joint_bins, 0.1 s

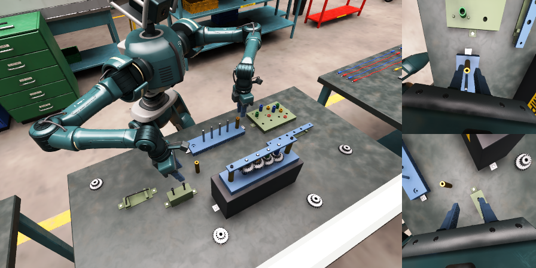R joints 119 90 -120 121 -85 70 -15, 389 -353 129, 24 24 -94, 71 -71 0, 46. L joints 95 25 -96 100 -87 86 -55, 436 58 120, 0 1 -100, 77 -64 0, 25. Torso joints 414. Base. Camera 722 -667 779, -41 56 -72, 84 54 -6

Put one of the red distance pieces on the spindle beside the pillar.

128 128 128 128 128 128 128 107 127 135 126 122 128 127 104 58 128 128 128 128
